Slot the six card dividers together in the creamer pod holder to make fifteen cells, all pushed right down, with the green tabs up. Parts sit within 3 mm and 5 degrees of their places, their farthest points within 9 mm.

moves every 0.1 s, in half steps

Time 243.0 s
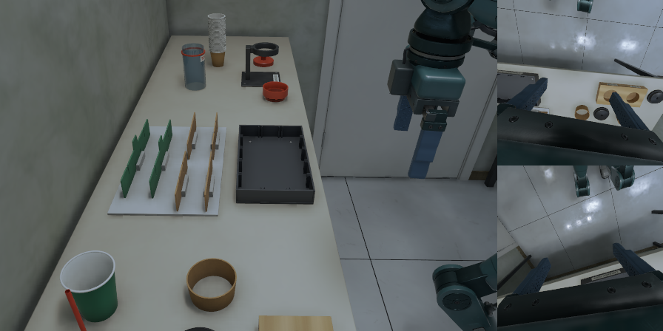C535 R607580460500600500484500401110e660539512 L557576368500600500485500401110e611535319

hold
B503501497
B511503490
B521505479
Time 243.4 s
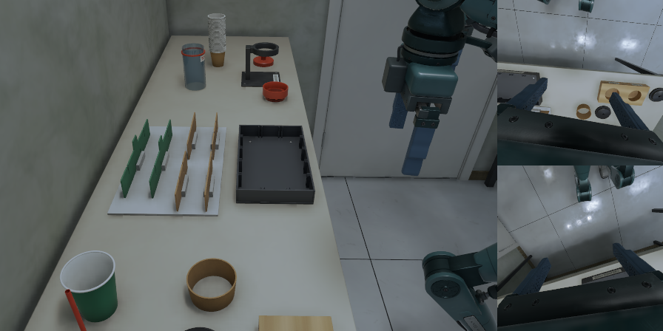C535 R606580461500600500482500402110e660539512 L554576370500600500484500401110e608535319

B532508468
B542510458
B551511450
B558512444
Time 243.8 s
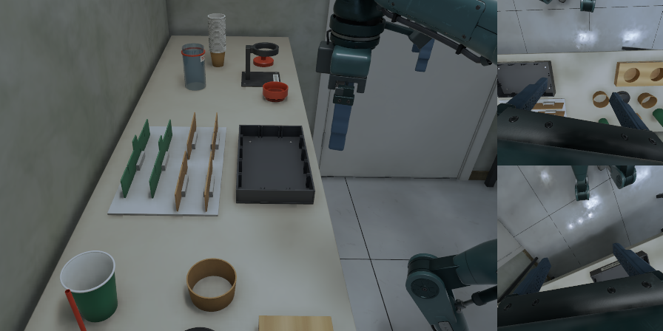C535 R598580469500600500472500404110e656539514 L536576384500600500473500404110e583535328

B563513439
B566514436
B567514434
B567514434
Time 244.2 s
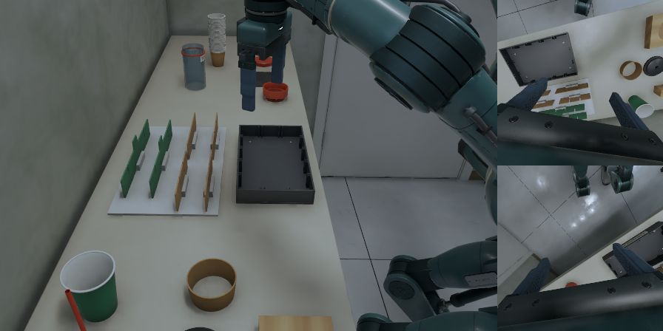C535 R583580486500600500452500412110e651539517 L505576416500600500453500412110e544535348

B564513436
B560513441
B554512447
B546510454
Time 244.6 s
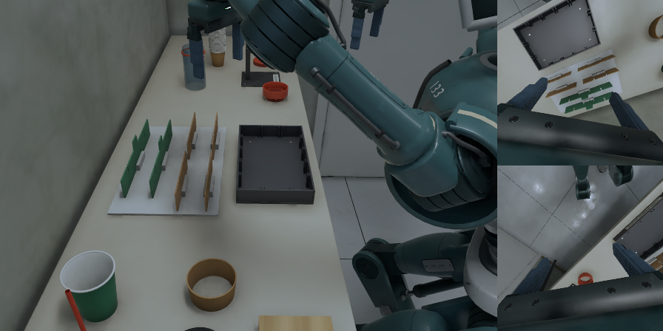C535 R575581502500600500438500422110e647539521 L486576446500600499439500421110e512535374

B537508463
B527506473
B517504483
hold
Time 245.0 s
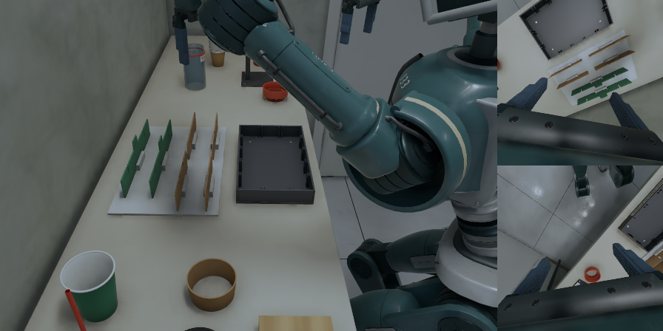C535 R572581509500600500432500426110e645539523 L479576460500600499434500425110e498535388

hold
hold
hold
hold
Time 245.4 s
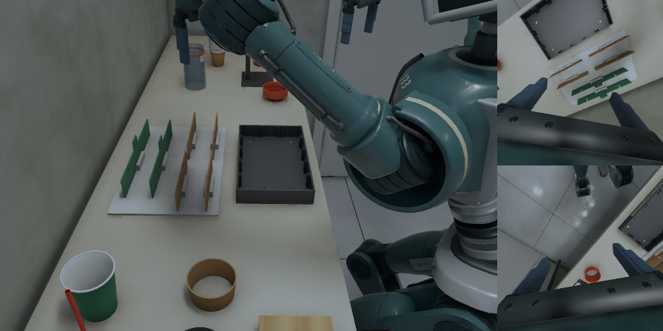C535 R573580509500600500433500426110e645539523 L480576460500600500434500425110e498535388

hold
L500502498500498500460
L493512488500484500460
L486526475500468500460
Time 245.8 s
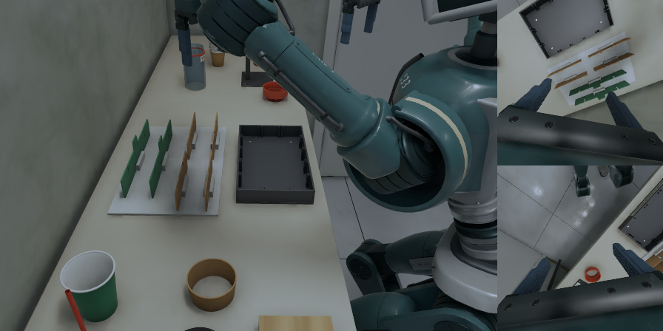C535 R573580509500600500433500426110e645539523 L479578458500600500440500420092e497535387

L482534465500454500460
L482538461500446500460
L482538461500440500460e496502460
L484538463500440500462e492510460
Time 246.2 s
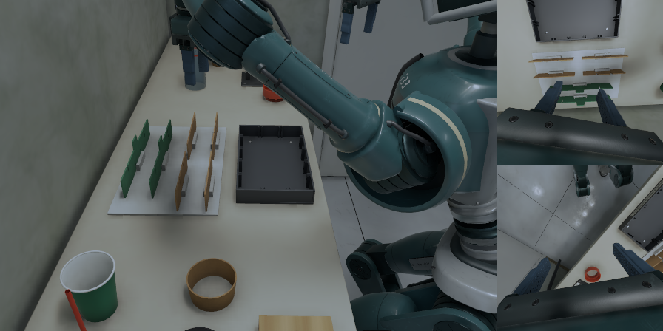C535 R573580509500600500433500426110e645539523 L475585451500600500470500405060e495536379

L484536465500440500500e486518463
L484536465500440500500e486520465
L484534467500440500500e484526465
L484532469500440500500
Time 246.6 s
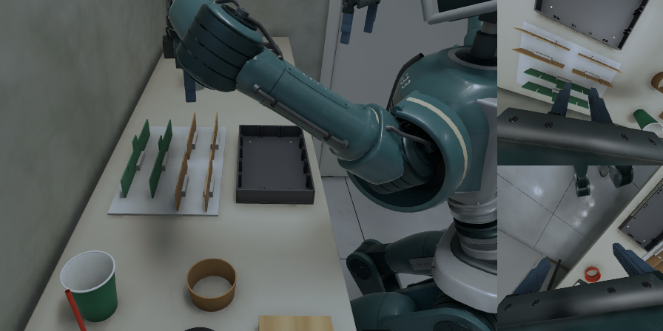C535 R573580509500600500433500426110e645539523 L472593443500600500519500402031e492540372

L484534469500440500500e488526469
L486536469500440500500e488528469
L486538471500440500500e488526471
L486538475500440500500e488528473
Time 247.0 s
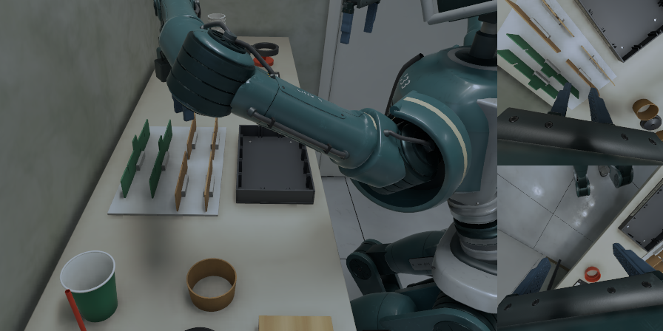C535 R573580509500600500433500426110e645539523 L469601436500600500559500419031e490546365

L489540477500440500500e490528475
L489542477500440500500e490532475
L489546477500440500500e489534477
L491550481500440500500e493526480
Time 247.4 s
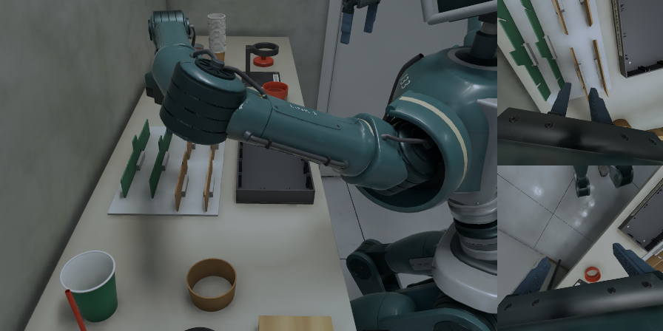C535 R573580509500600500433500426110e645539523 L466611432500600500588500452031e487553360

L493554484500440500500e495520486
L493556486500442500500e491532487
L496562492500448500500
L496566496500456500500
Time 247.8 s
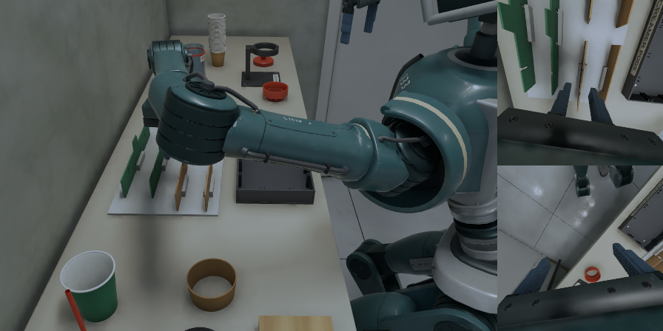C535 R572580509500600500433500426110e645539523 L465623429500600500600500491031e485558358

L500560500500474500500
L500552500
L500544500
L500538500e492528498
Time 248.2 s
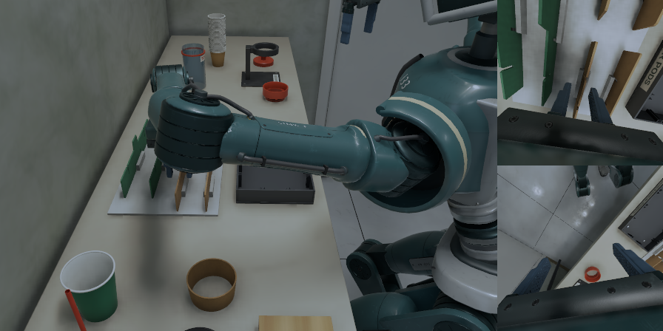C535 R573580509500600500433500426110e645539523 L465633429500600499600500498031e484562359

L500522500e494524496
hold
L500500500
hold
L500500500500500500468
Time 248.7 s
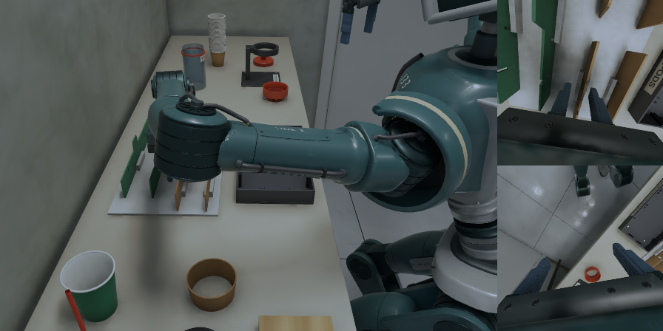C535 R573580509500600500433500426110e645539523 L465636429500600500600500498031e483565358

L502500500
L506500500
hold
L502496500
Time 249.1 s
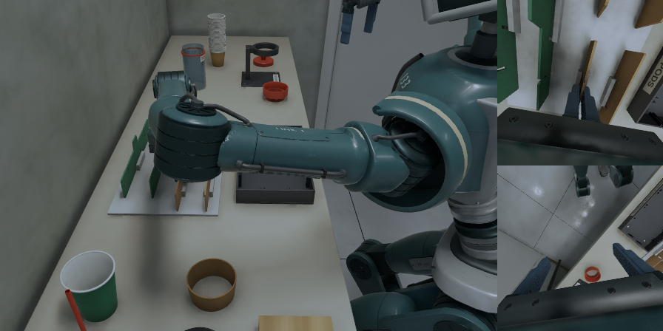C535 R573580509500600500433500426110e645539523 L466636429500600500600500498003e483565358

L500482500
L502464500500498500500
L512446503500482500500
L525436509498464500500
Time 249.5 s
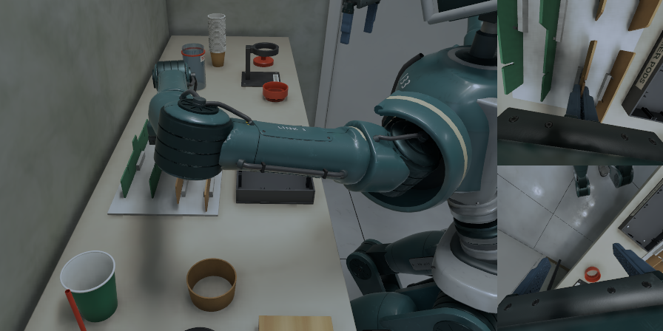C535 R573580509500600500433500426110e645539523 L467629429500600500600500503002e484563357

L545444515496450500500
L563462520496442498500
L571482520496440498500e505472520
L569494522498440498500e505472522
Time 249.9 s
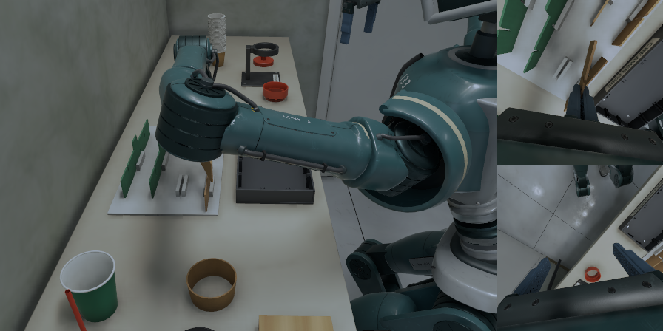C535 R573580509500600500433500426110e645539523 L477620432500600497593501537002e485557361

L569500522498438498500
L569500522498438496500
L569502522498440496500
L569500522498440498500
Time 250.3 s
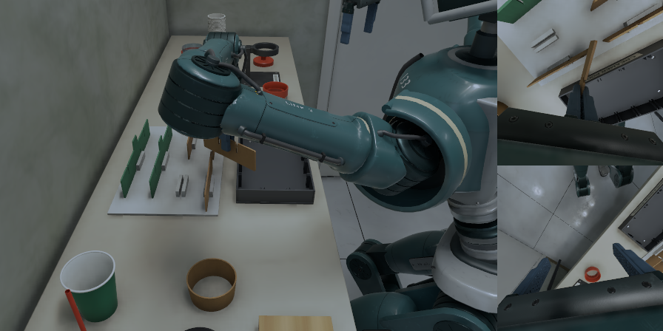C535 R573580509500600500433500426110e645539523 L493620437504600496564501577002e486553366

L570500524500438498500e510472531
L572500524500438496500
L576506524500440496500
L574510524500444496500
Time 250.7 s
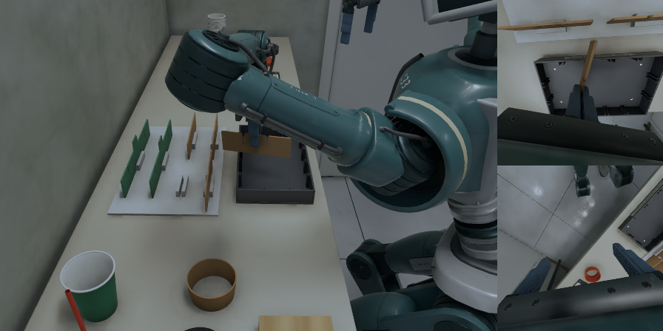C535 R573580509500600500433500426110e645539523 L509621442506600498525500597002e488547373

L557518519500456498500
L535522512500472498500
L516516505500486498500
hold
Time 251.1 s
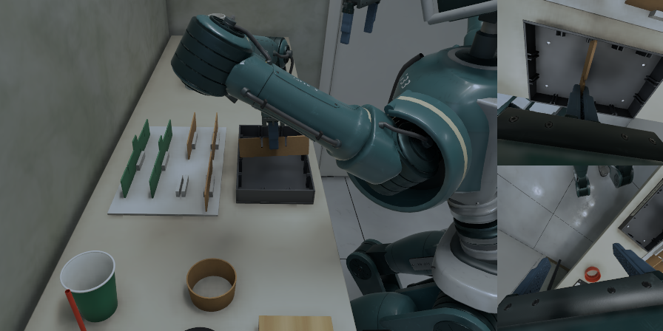C535 R573580509500600500433500426110e645539523 L517624445508600499502501600002e489546379

hold
hold
L498502500
L498506502
L498512502
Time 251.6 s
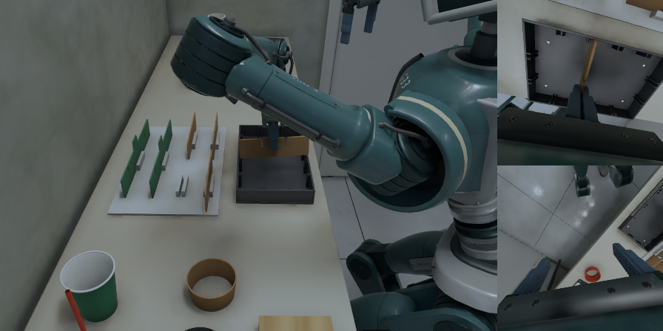C535 R573580509500600500433500426110e645539523 L517625445508600499502501600002e489546379

L498516500
L498516498500500502500
L496514500500500504500
L498512500500500506500
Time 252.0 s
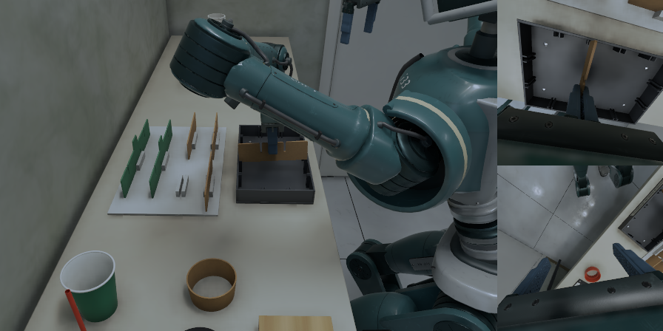C535 R573580509500600500433500426110e645539523 L517628445507600499502500600002e488547380

L500514500500500508500
L500524500500500508500
L502532500500498508500
L502534500500500506500
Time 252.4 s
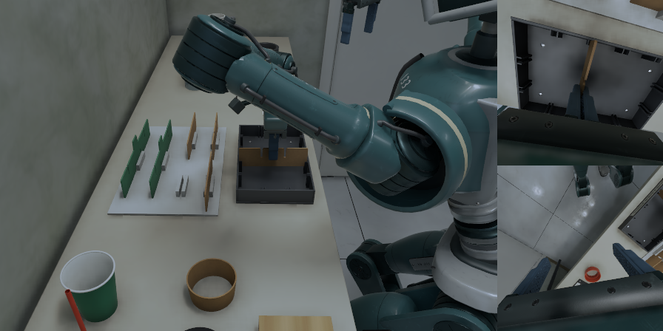C535 R573580509500600500433500426110e645539523 L517633445501600500502500600002e489547383

L502530500
L500516500500500500500
L500506500
hold
hold
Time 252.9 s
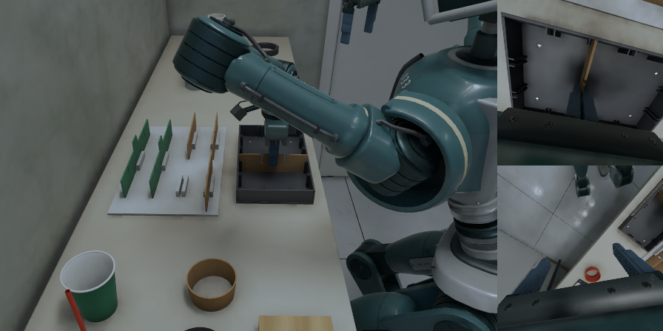C535 R573580509500600500433500426110e645539523 L517636445500600500502500600002e488548385

L500504500500500500513
L500502500e504494502
hold
L500494500500500500509
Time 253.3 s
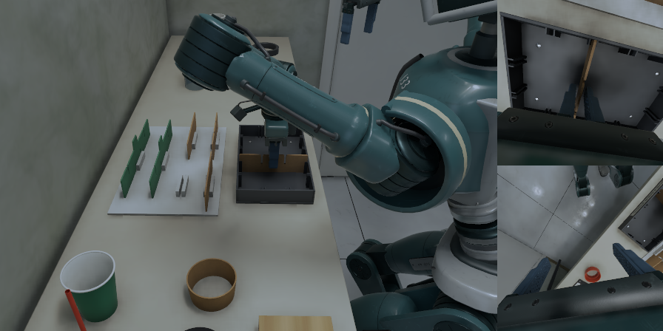C535 R573580509500600500433500426110e645539523 L517636445500600500502500600020e489547385

L500480500
L498462502500502500500
L490446509500514500500
L481440517500530500500
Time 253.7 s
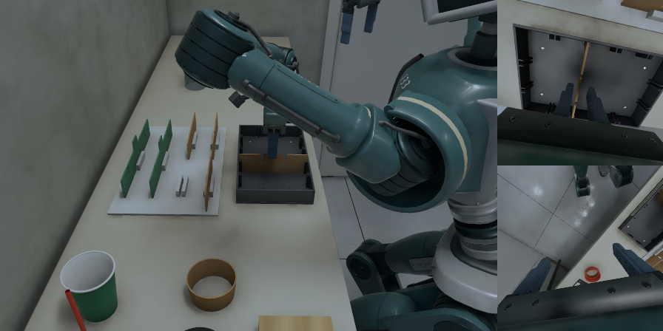C535 R573580509500600500433500426110e645539523 L516627446500600500509500600024e490545383

L466454530500546500500
L454474539500556500500
L448492543500562500500
L450498543500562500500
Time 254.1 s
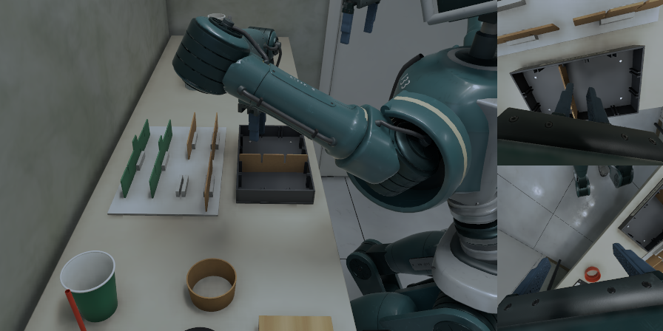C535 R573580509500600500433500426110e645539523 L506622455500600500548500588024e488548384

L452502543500562500500e494520530
L452500543500562500500e496518530
L452500541500562500500e496520530
L452502541500562500500
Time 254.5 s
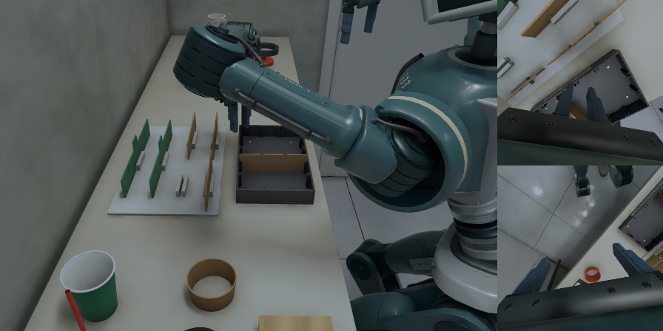C535 R573580509500600500433500426110e645539523 L496623463501600499581500558024e487552390

L452502543500562500500
L450502543502560500500
L449510545502560502500
L450524543502560502500
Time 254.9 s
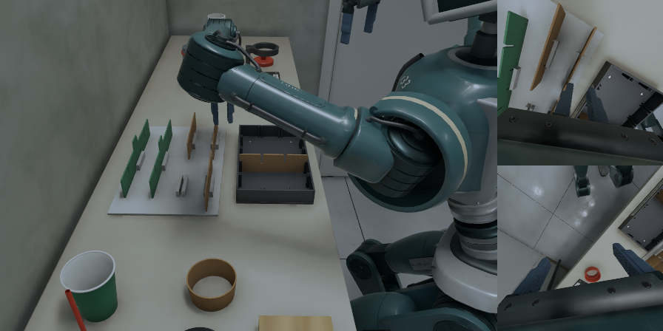C535 R573580509500600500433500426110e645539523 L486624473500600499598500518024e487558398

L466540532500548500500
L479552517500532500500
L492552506
L498542502502504502500
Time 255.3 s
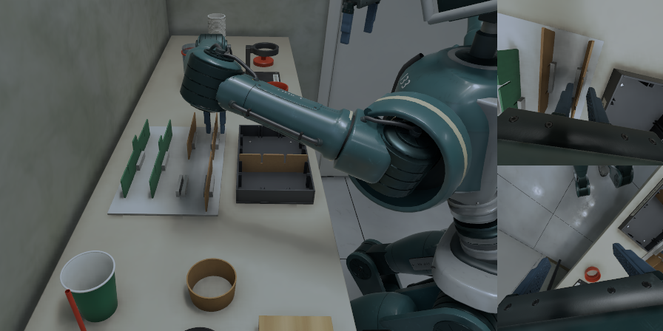C535 R573580509500600500433500426110e645539523 L482633476500600499600500498024e487565403

L500522500
L500506500500500500500
L500500500
hold
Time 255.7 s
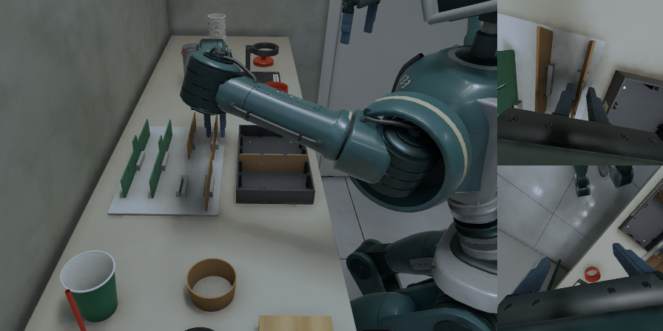C535 R573580509500600500433500426110e645539523 L482636476500600499600500498024e486566404

L500500500500500500476
L498498500
L496498500
hold
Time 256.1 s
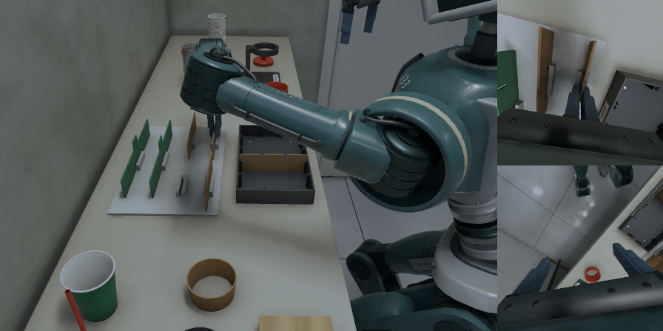C535 R573580509500600500433500426110e645539523 L481636476500600499600500498003e486566404

L500496500
L500484500
L502466498500496500500
L510454493498480500500e508468494
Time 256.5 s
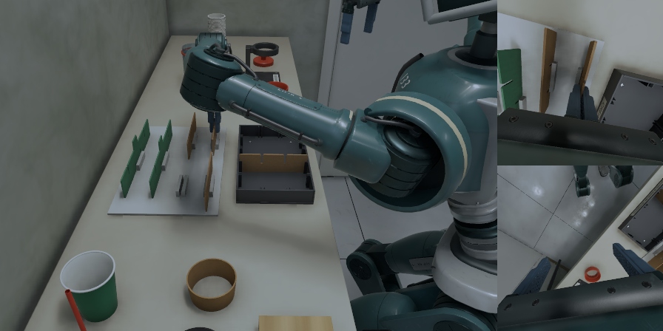C535 R573580509500600500433500426110e645539523 L482631476500600499600500501002e487565403

L521450489498462500500
L533458484496450500500
L541472480496444498500
L547486477496442498500
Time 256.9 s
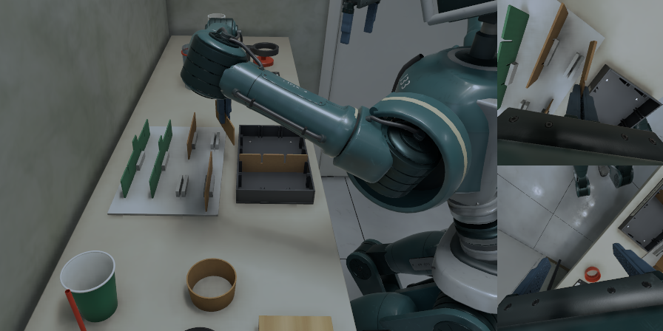C535 R573580509500600500433500426110e645539523 L488624473500600497595500532002e488558401

L547494477498442498500
L545498477498442498500
L543500477496442498500
L545500479498442498500e507476490
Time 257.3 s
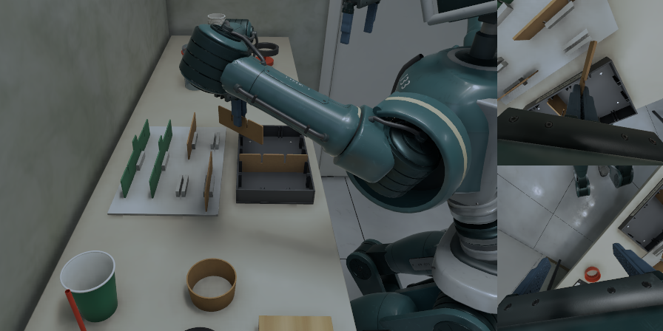C535 R573580509500600500433500426110e645539523 L499623468503600496570501572002e489554397

L547500479498442498500
L547500477498440496500
L547500477498440496500
L549500477500442496500
